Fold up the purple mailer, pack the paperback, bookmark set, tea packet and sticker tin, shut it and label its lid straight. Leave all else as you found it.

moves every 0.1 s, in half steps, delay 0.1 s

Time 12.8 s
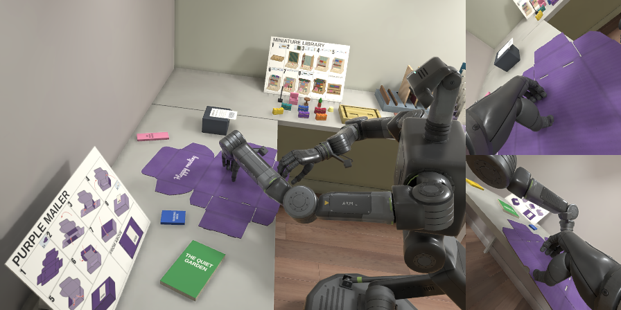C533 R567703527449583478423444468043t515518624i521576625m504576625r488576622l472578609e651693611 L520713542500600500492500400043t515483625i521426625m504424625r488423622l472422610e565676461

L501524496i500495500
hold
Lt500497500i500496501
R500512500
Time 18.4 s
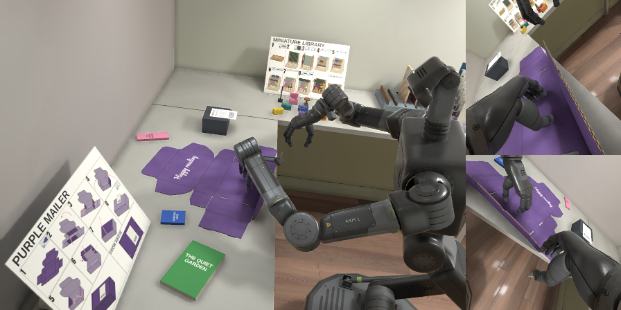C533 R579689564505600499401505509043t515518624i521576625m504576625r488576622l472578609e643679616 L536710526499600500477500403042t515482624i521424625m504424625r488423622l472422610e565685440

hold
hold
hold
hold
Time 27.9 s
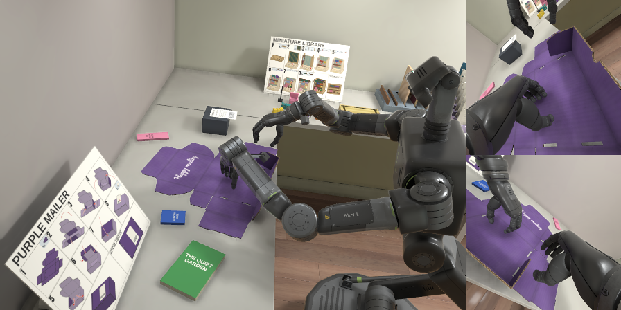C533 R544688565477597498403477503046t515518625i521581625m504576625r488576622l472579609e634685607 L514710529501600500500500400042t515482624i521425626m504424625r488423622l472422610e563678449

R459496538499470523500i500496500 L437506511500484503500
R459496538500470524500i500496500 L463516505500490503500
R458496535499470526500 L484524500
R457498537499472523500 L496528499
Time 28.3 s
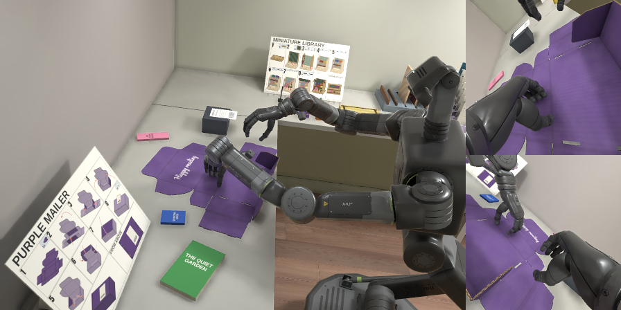C533 R535687572463592491409462483043t515518625i521576625m504576625r488576622l472579609e639686610 L505713530500600500508500400042t515482624i521425626m504424625r488423622l472422610e563673457

R454512540500480518500 L500520497500500500500
R450528544499486513500 Li500498500
R444548546 L501518496
R439560548
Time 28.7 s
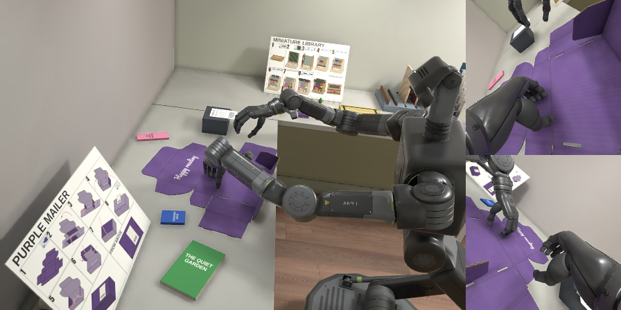C533 R525692581456588485416453474043t515518625i521576625m504576625r488576622l472579609e638687609 L505713531500600500508500400042t515483624i521426625m504424625r488423622l472422610e563673458

R446558543 Li499497500
R458546535502500501500
R476524519 Lt499499500
R492508506 Li499497500
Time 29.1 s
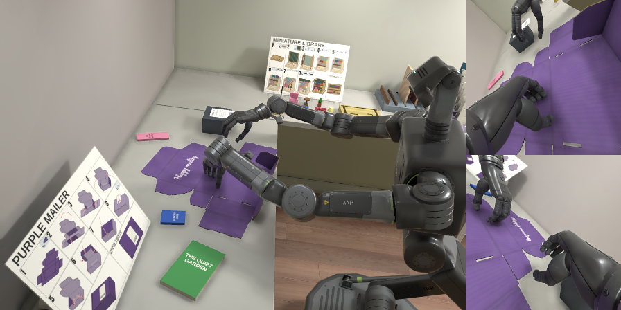C533 R516703589456588485416453473043t515518625i521576625m504576625r488576622l472579609e632689605 L505713531500600500508500400043t515483624i521425625m504424625r488423622l472422610e563673458

hold
R501498498 Lt499499501i500496501
Lm500500501
hold
R500498497
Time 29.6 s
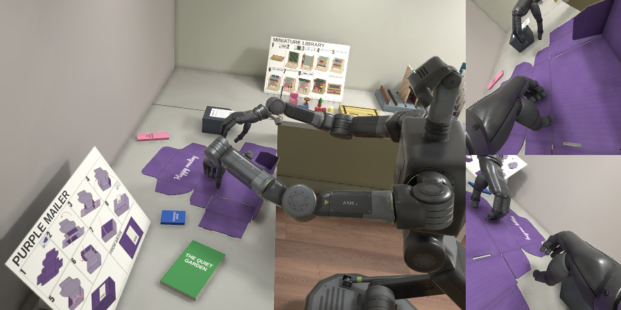C533 R516703589455588486416453473043t515518625i521576625m504576625r488576622l472579609e632689605 L505713531500600500508500400043t516482625i521424625m504424625r488423622l472422610e563673458

R498498496
hold
hold
Lt498500500
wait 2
R501514496 Lt498500499
R502530494e507508501
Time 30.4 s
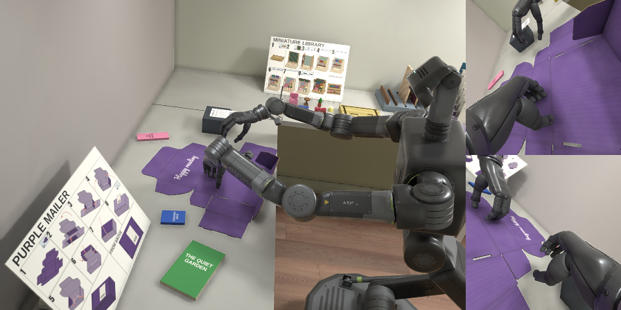C533 R515703589455588486416453473043t515518625i521576625m504576625r488576622l472579609e632689604 L505713531500600500508500400043t515482625i521424625m504424625r488423622l472422610e563673458

R502542494
R500536494 Lt498499500m499500500
R498524487
R495508482
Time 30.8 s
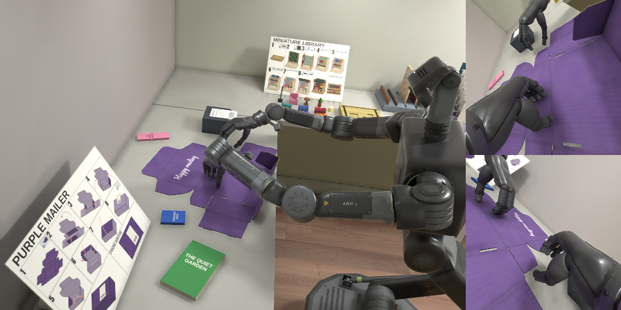C533 R516710588455588485416453473043t515518624i521576625m504576625r488576622l472579609e633691604 L505713531500600501508501400043t515483624i521425625m504425625r488423622l472422610e563673457

R494502479
R493502478t502499500 Lt498499500
Li501496500
R496500489 Lm501500500
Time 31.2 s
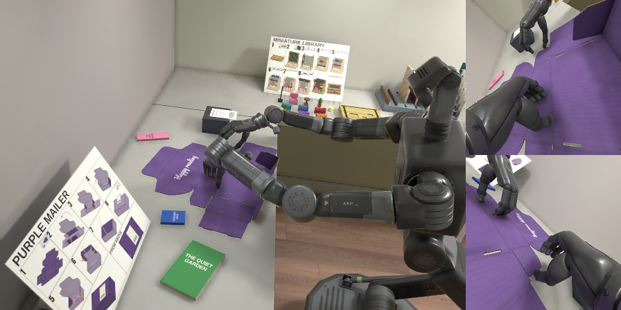C533 R515710585455588486416453473043t512517624i521576625m504576625r488576622l472579609e632692603 L505713531500600500508501400043t515483624i521424625m503425625r488423622l472422610e563673458

R498484490t505501500
R498466487 Lt497498500m501499500
R496450483t506502500 Li500497501
R494448476t507503500 L502518494
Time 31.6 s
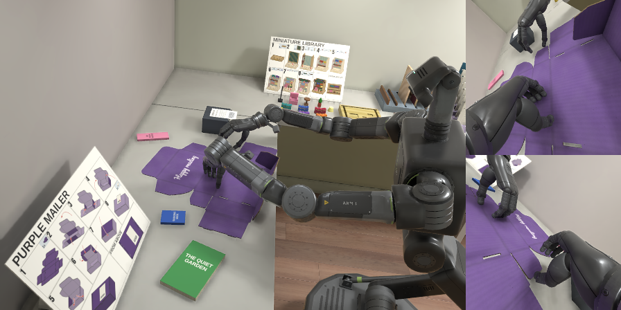C533 R514707584456588486416453473046t511515624i521576625m504576625r488576622l472579609e631690603 L505713531500600500508500400043t516483624i521424625m504425625r488423622l472422610e563673458

R494454473t508504500
R494462476t508505500
R501470496t509505500
R507484519t508505500 Li500498500
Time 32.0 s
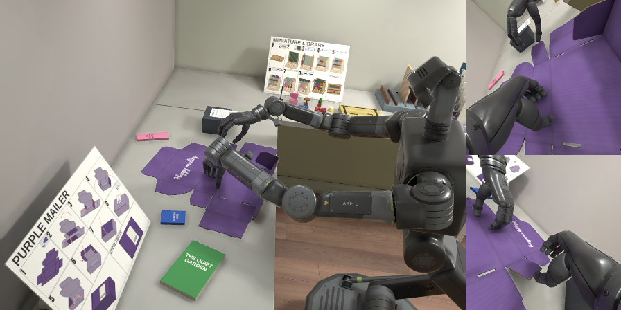C533 R513698581455588486416453473044t514517624i521576625m504576625r488576622l472579609e629687603 L505713531500600500508500400043t515482624i521424625m504424625r488423622l472422610e563673458

R512516537t503502500
R515548540t497499500
R510568525t495498500 Lt497499501
R500560506 Li500499501
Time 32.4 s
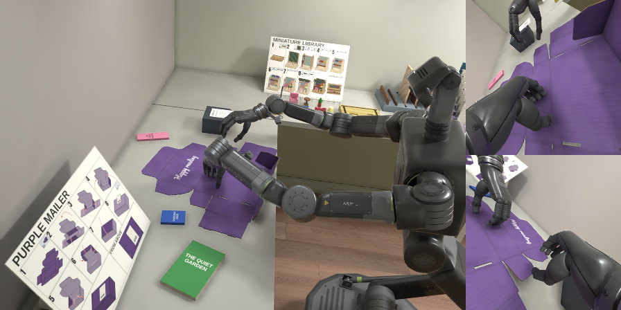C533 R516703587456588485416453473041t518520624i521576625m504576625r488576622l472579609e633690604 L505713531500600500508500400043t515482624i521423625m504424625r488423622l472422610e563673458

R493534481 Li500499501
R489500464 Li500500501
R486468453
R485450447
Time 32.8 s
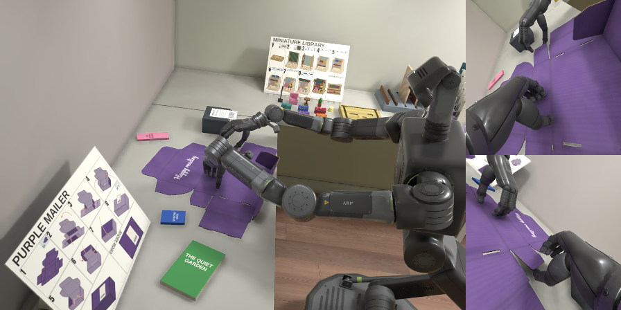C533 R514709584455588485416453473042t515518624i521576625m504576625r488576622l472579609e631691602 L505713531500600500508500400043t515482625i521424626m504424625r488423622l472422610e563673458

R482446439 Lt496498499
R478454431 Li500499499
R477474424
R475492419t502500501 Lt497498499
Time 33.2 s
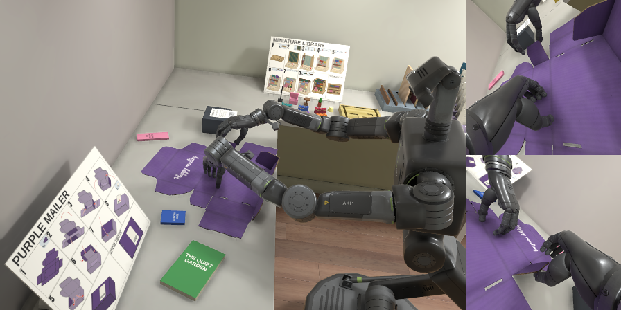C533 R511699571455588486416453473043t514517624i521576625m504576625r488576622l472579609e624689598 L505713531500600500508500400043t515482625i521424625m504424625r488423622l472422610e563673458

R477518424e472510465
R479538433e479516466 Li499500500m499500500
R484546451 Li499501501
R491544468t502502500
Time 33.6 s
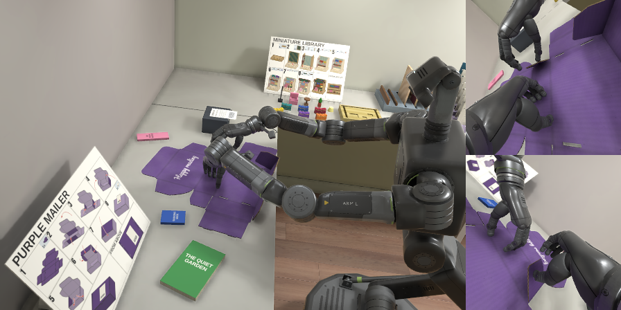C533 R506704557456588486416453473043t515517625i521576625m504576625r488576622l472579609e620692591 L505713531500600500508500400043t514482624i521423625m504424625r488423622l472422610e563673458

R496528486 Lm500501501
R501508496 Lt499499500
R502482504
R504456514 Lt500499501
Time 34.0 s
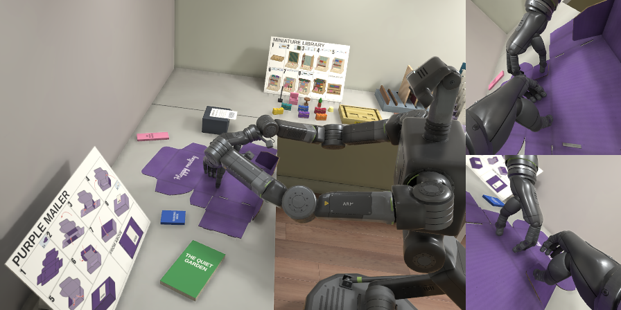C533 R505708554456588486416453473041t515520625i521576625m504576625r488576622l472579609e620693590 L505713531500600501508501400043t513482624i521424626m504424625r488423622l472422610e563673458

R507426528t500499499 Li501500500
R512416537t500499499 L501516493m501500500
R512422537t499499500 L502500494t500499500
R514438533 L507482492m500500499
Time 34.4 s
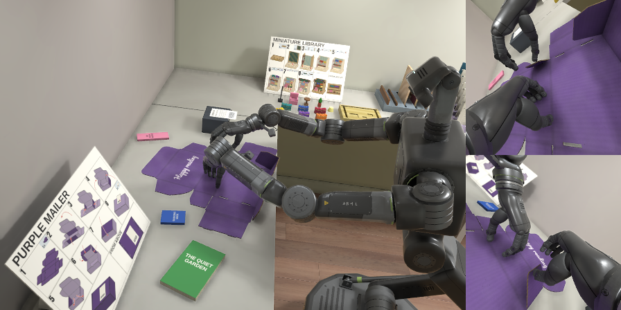C533 R507694560455588486416453473042t516518624i521576625m504576625r488576622l472579609e619687595 L505713531500600500508500400042t514481625i521424626m504424626r488423622l472422610e562673458

R525462535 L527476487500506500500i500501500e495506469
R540482546 L554480481500512500500t501501500
R556498560 L583492475500520500500
R565506568 L593498473501522498500m500500501
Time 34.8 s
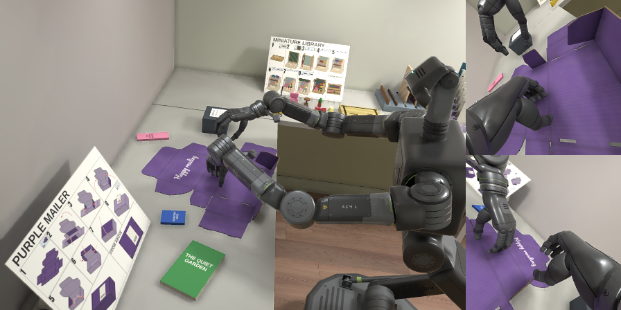C533 R512687569455588486416453473043t515518625i521576625m504576625r488576622l472579609e626685602 L511710528500600499503499400042t514481624i521424626m504424625r488423622l472422610e562678448

R570518575500498500500 L579506476501518498500
R571528570498494499500 L554514484500512500500
R570536566498494499500 L526524491
R570538566500494500500 L510530495500504497500
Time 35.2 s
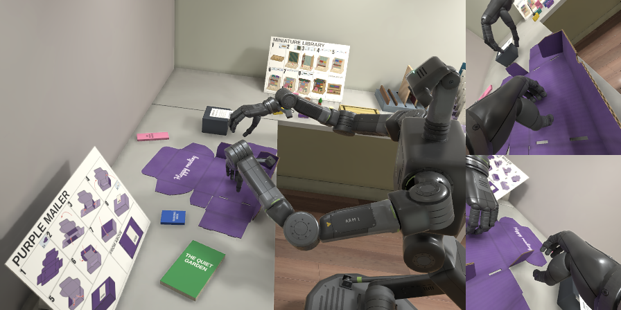C533 R527691584456588484416453472043t515518625i521576625m504576625r488576622l472579609e642687611 L526712524499600500491500400042t515482625i521424626m504424626r488423622l472422610e565685440

R570540566500492500500 L501522498
R567538564500492500500 L500518497498500499500
R558536556501494498500 Lm500499500
R544526541501496498500 L501518496
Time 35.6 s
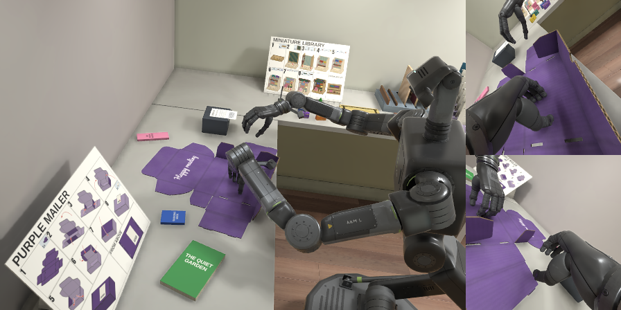C533 R541700598456588482418453468043t515518625i521576625m504576625r488576622l472579609e657688616 L526713525500600500491500400042t515482624i521425625m504425625r488423622l472422610e565685441

R526514522 Li500499500
hold
Li499498500
hold
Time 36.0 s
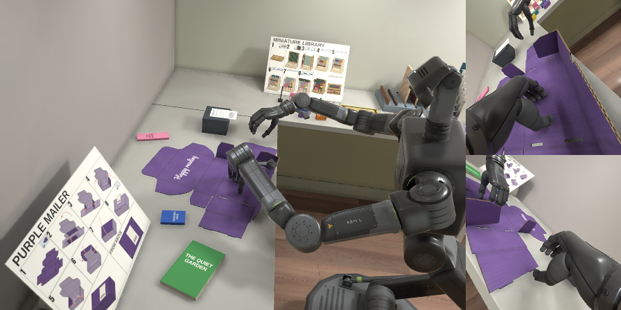C533 R545702602457588482418453466043t515518625i521576625m504576625r488576622l472579609e660688616 L526713524500600500491500400042t515482624i521425625m504424625r488423622l472422610e565685441

hold
R497516495e498502499
R494534492500498500500e498510496 Lm500499500
R494542492
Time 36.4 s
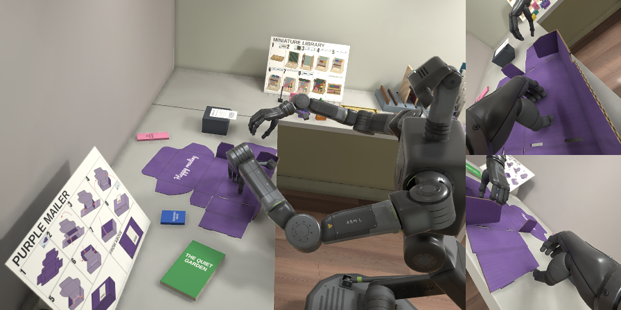C533 R545706601457588482418453466043t515518625i521576625m504576625r488576622l472579609e660689616 L526713524500600500490500400043t515482624i521425625m504424625r488423622l472422610e565685441

R497536492
R496520489 Li500498500
R496506483
R494502479
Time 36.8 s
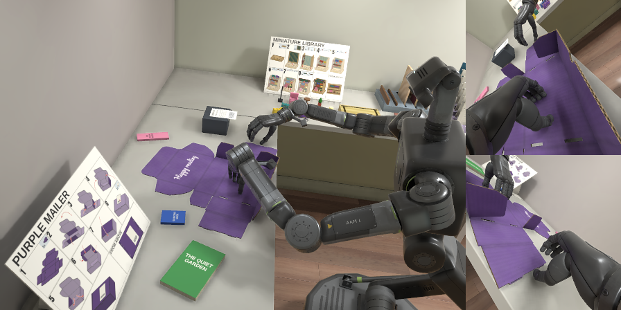C533 R544710600457588482419453466042t514519624i521576625m504576625r488576622l472579609e659691615 L526713524500600500490500400043t515482624i521424625m504424625r488423622l472422610e564685441

R493502478
Rt501498500 Li501499501
R496498489t503499500
R498478487
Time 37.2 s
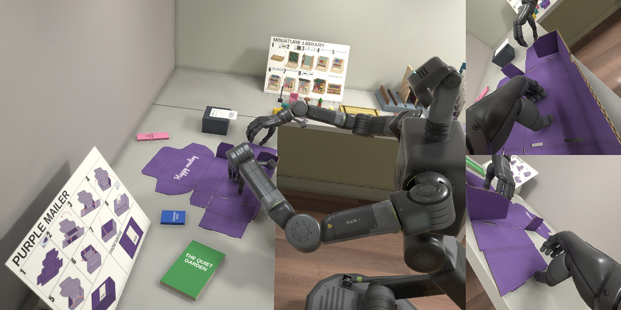C533 R543710598457588482418453466044t511516624i521576625m504576625r488576622l472579609e659691615 L526713525500600500491500400043t515482624i521425625m504424625r488423622l472422610e564685441

R496454483t505501500
R493432475t507504500 Lm500501500
R491426465t508506500
R488430453t509508500 Li500497500
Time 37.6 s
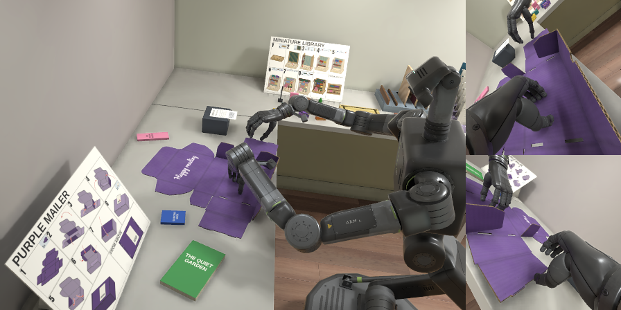C533 R542699594457588482419453465048t510512624i521576625m504576625r488576622l472579609e656687616 L526713525500600500491500400043t515483624i521425625m504424625r488423622l472422610e564685441

R485440447t510509500
R489452458t511509500
R496462483t501502500 Li500497501
R505474512t496498500 Li500498501
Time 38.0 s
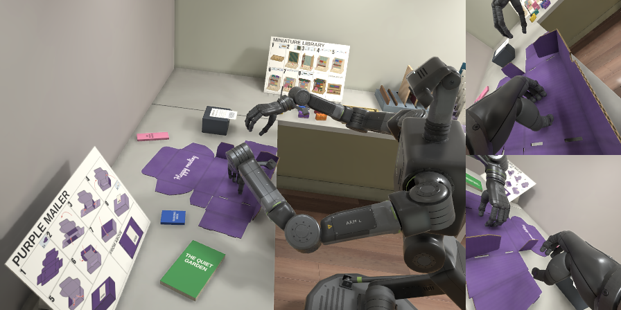C533 R540689587457588482419453465040t520521624i521576625m504576625r488576622l472579609e651685616 L526713524500600500491500400042t515481624i521424625m504424625r488423622l472422610e564685441

R512492537
R518522553t497498500
R519552554
R516574543
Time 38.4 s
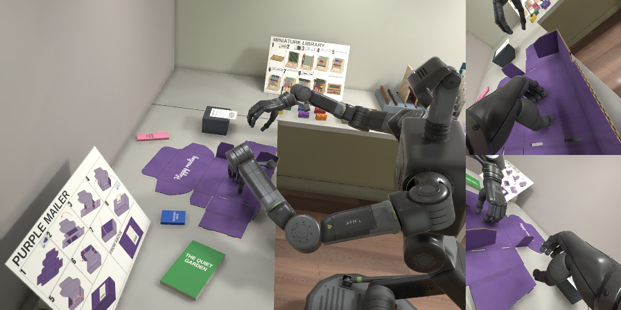C533 R543693596457588482419453466042t515518624i521576625m504576625r488576622l472579609e656685617 L526713524500600501491501400042t515482624i521424626m504424625r488423622l472422610e565685441

R512580532 Lt500501500
R507576519
R503564508
R498538490e504510493
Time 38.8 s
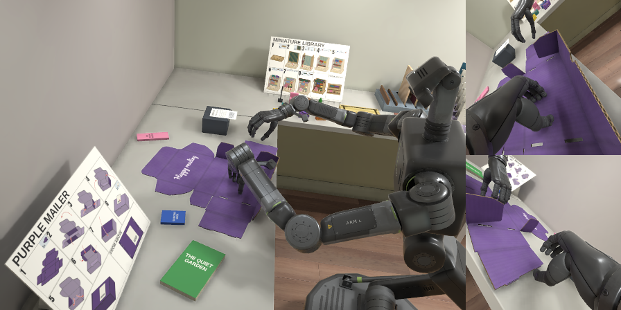C533 R544709601457588481419453466042t515518624i521576625m504576625r488576622l472579609e660691615 L526713525500600501491501400043t515482624i521425626m504424625r488423622l472422610e565685441

R493512475 Lt500500501
R491488468500496500500
R490474462500490500500 Li500497500
R490450457499482502500
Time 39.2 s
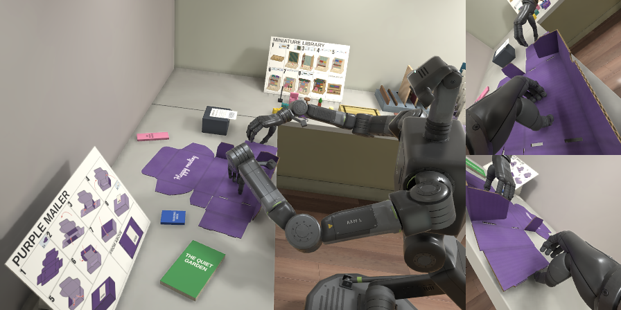C533 R543708597457588481420453463047t509513624i521576625m504576625r488576622l472579609e658690614 L526713525500600500491500400042t515482625i521425626m504424625r488423622l472422610e565685441

R488430450497476503500t507505500
R486422440496472502500t511509501
R483428432497472500500t513511501
R481436425497472500500t512511500
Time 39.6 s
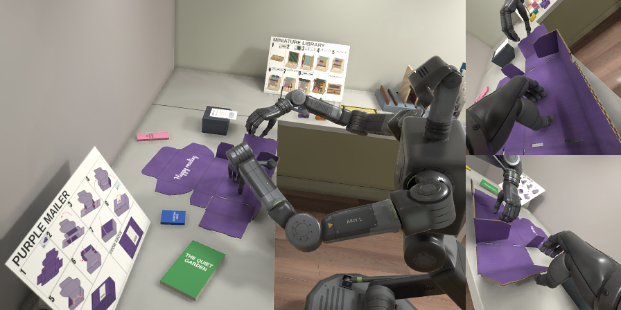C533 R541695586461588472428452450045t515516625i521576625m504576625r488576622l472579609e649687614 L526713524500600500491500400042t515482625i521424625m504424625r488423622l472422610e565684441

R480440426497472503500 Li500497500
R479450421497470503500
R479462415497472503500t502503500
R476478412499482502500t501501500 Lt500501499
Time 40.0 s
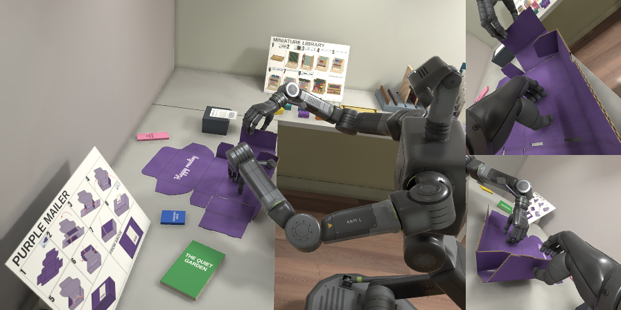C533 R537684570466587464440450437038t519522624i521576625m504576625r488576622l472579609e636685609 L526713524500600499491499400042t515481625i521423625m504424625r488423622l472422610e565684441

R474490411500490500500e457498476 Li500499500
R476500421t499498500 Li500499501
R482508439t499497500 Lt500501500
R496500486t499497500 Lm500499501
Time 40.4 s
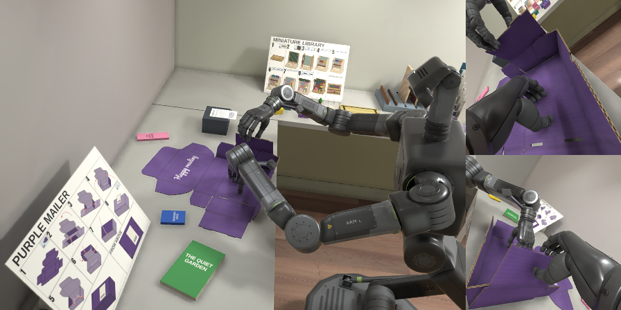C533 R532683554468587462443450434040t517521624i521576625m504576625r488578622l472579609e628685604 L526713524500600501491501400043t515482624i521424625m504425625r488423622l472422610e565685441

R512488535t499498501r500498499 Li500499501
R523484576t499498501 Lt500500501
R530484593
R529490589 Lm500499500
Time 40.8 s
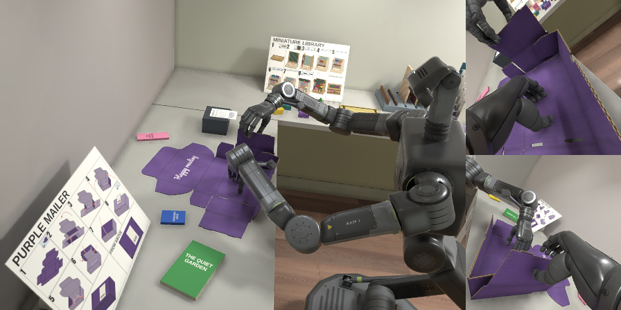C533 R536681567467587462443450435043t516517625i521576625m504576625r488576621l472579609e633684608 L526713525500600501491501400043t515482624i521424626m504424626r488423622l472422610e565685441

R523492571 L501514496
R514476542 L501492493498492499500
R507458514r500501500 L502460489498482499500
R503462484505496497500 L502418486500472500500
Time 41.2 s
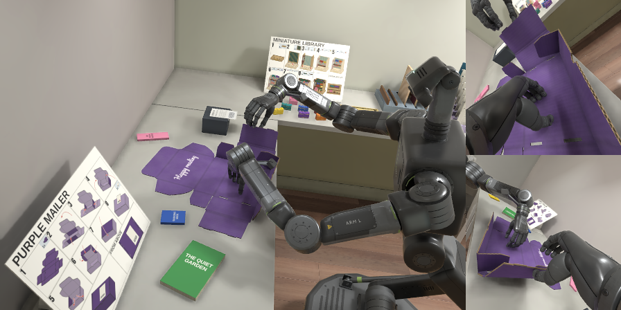C533 R539677577467586462443450435043t516517625i521576625m504576625r488576621l472579609e635681611 L526711524501600500496500400044t515482625i521423626m504424625r488423622l472422610e564685439

R505482461512492492500e480474498 L506392484500466503500i500501499e483456480
R504510437519488487500 L513406476499464502500
R503526423524486484500 L519430466498464499500
R500536415526484483500 L528462453500462497500
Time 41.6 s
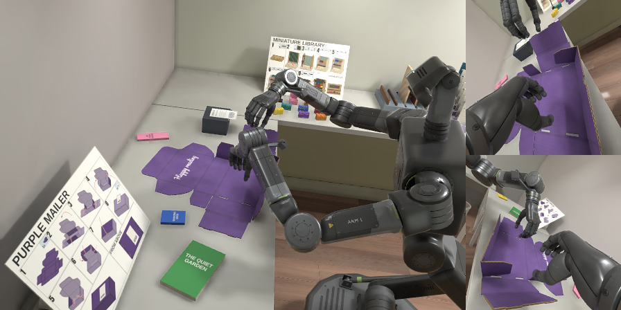C533 R540678567477593471445463425043t516518625i521576625m504576625r488577621l472579609e630677609 L528692519500600499521499402043t515482625i521424625m504424625r488423622l472422610e562678433

R500534412526484483500 L539480444498460499500
R503534412526484483500 L544494438498462499500
R503536412526484483500 L547496437498462499500
R500546418524482484500 L548498436497460497500
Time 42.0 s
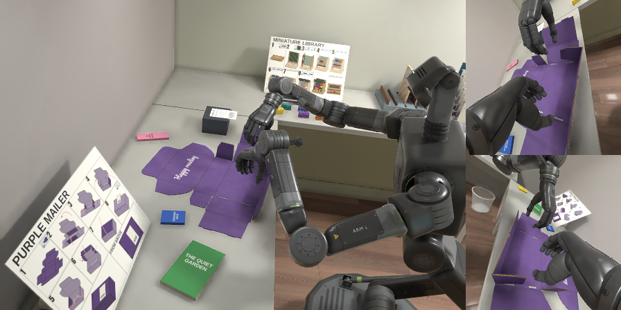C533 R541686549491599487451484414043t516518625i521576625m504576625r488577621l472579609e619674602 L536690507501600499547499412043t515482625i521424625m504424625r488423622l472422610e565680421

R498560429522480487500 L547496437497460497500
R498576448516480490500 L547496437497462497500
R499588465511482494500 L547496437497462497500
R503584481505490497500e499528483 L547496437497460497500
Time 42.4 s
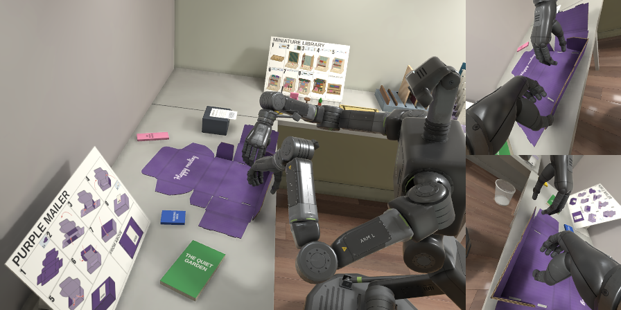C533 R540701538500600499462499407043t516518625i521576625m504576625r488577621l472579609e613677594 L546689494502600498569497428043t515482625i521424625m504424625r488423622l472422610e568681411

R504568493 L546496439497460497500
R506538500 L543496442497464497500e511476454
L538496451497470497500e507460450
L523496467498480499500e505468467
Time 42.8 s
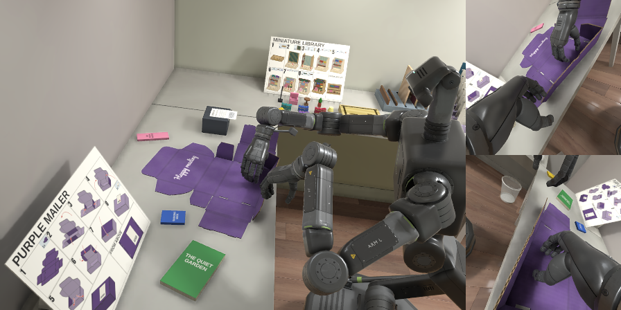C533 R541710537500600500464500407043t516518625i521576625m504576625r488577621l472579609e614680593 L554689482504600498585495448043t515482625i521424625m504424625r488423622l472422610e571677401

Le502488489
hold
hold
L503498503
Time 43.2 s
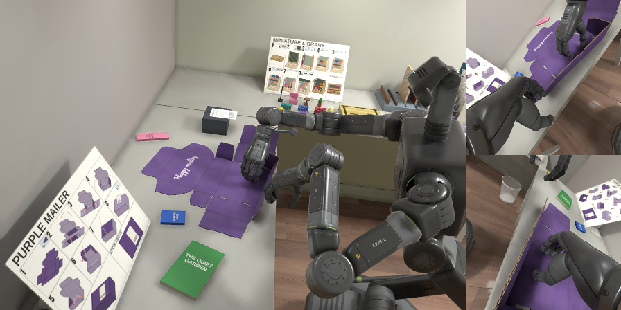C533 R541710537500600500464500407043t516518625i521576625m504576625r488577621l472579609e614680593 L555689481505600498587495451043t515482625i521424625m504424625r488423622l472422610e571675400

hold
hold
R503498503 L505498504
hold
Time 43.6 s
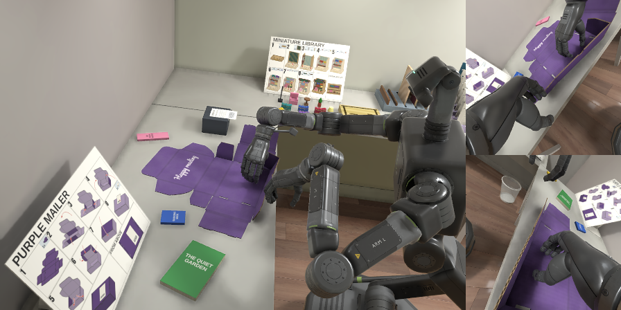C533 R541710537500600500464500407043t516518625i521576625m504576625r488577621l472579609e614680593 L556689481505600497587495451043t515482625i521424625m504424625r488423622l472422610e571675400

R503498503
hold
hold
R521504492 Lt500502500i500498500m500498500r500498500l500498500
R536514486 L503502500t500508500i500492500m500493500r500492500l501495500
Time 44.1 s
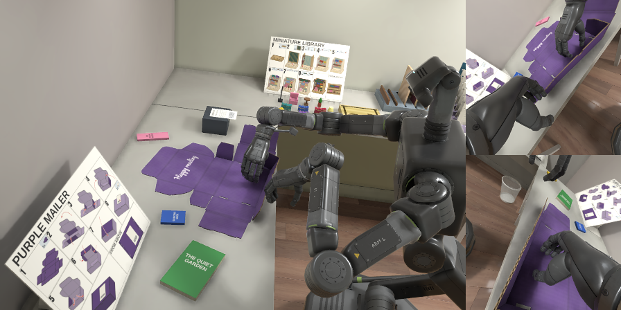C533 R541710537500600500464500407043t516518625i521576625m504576625r488577621l472579609e615681594 L556689481505600497587495451044t515482625i521424625m504424625r488423622l472422610e571675400

R530526489 L503526500505500507500m500493500l501495500
R514530496 L501550498507500514500l500495500
R504520498 L495566496510500516500l499496500
L484564500510500516500
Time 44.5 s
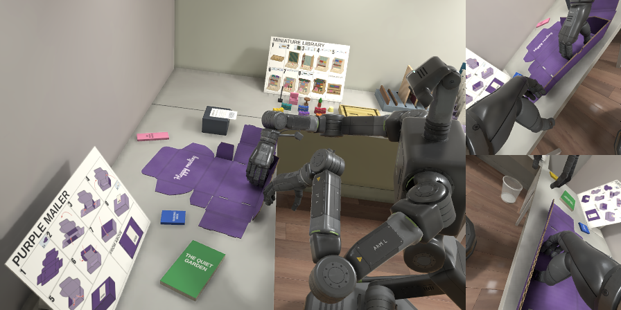C533 R546713535500600500463500407044t515517625i521576625m504576625r488577621l472579609e617683595 L556696481498600501587502451058t515490625i521416625m504417625r488416622l473415610e576680395

Rt501502500 L461544505
L437518514502500504500
L425502522
L428508530m500498500
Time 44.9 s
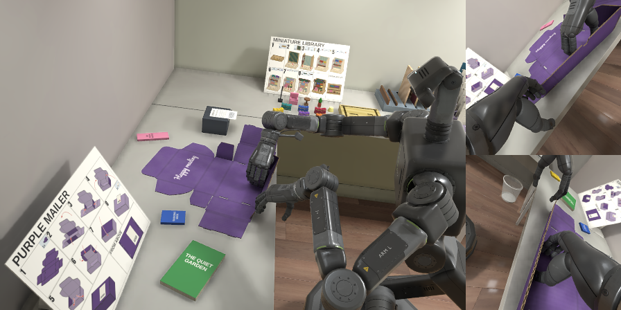C533 R546713535500600500463500407044t514516625i521575625m504576625r488577621l472579609e617683595 L546702482491600505587510451058t515490625i521416625m504417625r488416622l472413610e578683395

Rt501503500i500501501 L447508549500496497500
L469500566500492500500
L499496574500488500500e464510583
Rt501504499 L523496574500486500500e470510583
